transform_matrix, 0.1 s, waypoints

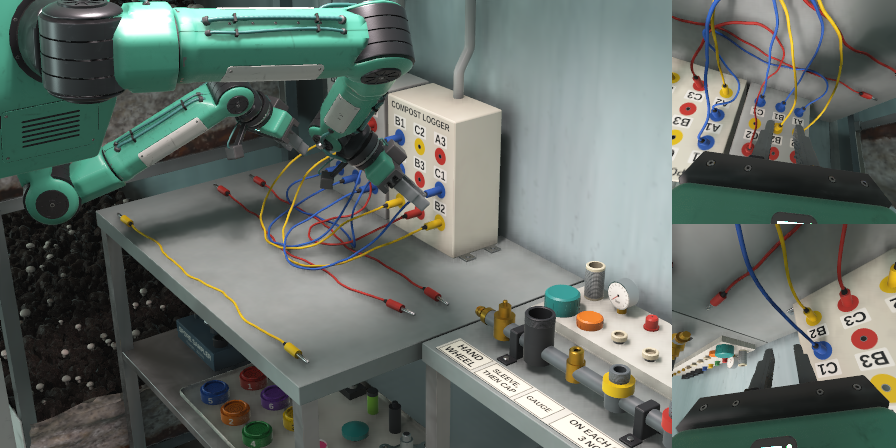R 695 -112 1000, 62 -32 -71, 46 89 0, 29. L 604 169 1035, 69 16 -71, -23 97 0, 28. Base. Camera -375 -1595 1800, 47 78 -42, 85 -53 -3
right matrix: -0.635 0.455 0.625 0.695 0.323 0.890 -0.321 -0.112 -0.702 -0.002 -0.712 1.000; gripper: 0.029
left matrix: -0.688 -0.229 0.689 0.604 -0.163 0.973 0.161 0.169 -0.707 -0.001 -0.707 1.035; gripper: 0.028
base: 0.000 0.000 0.000

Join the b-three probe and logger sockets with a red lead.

right matrix: -0.591 0.560 0.580 0.689 0.398 0.828 -0.394 -0.124 -0.701 -0.002 -0.713 0.993
left matrix: -0.652 -0.394 0.648 0.599 -0.274 0.919 0.284 0.204 -0.707 0.007 -0.707 1.023
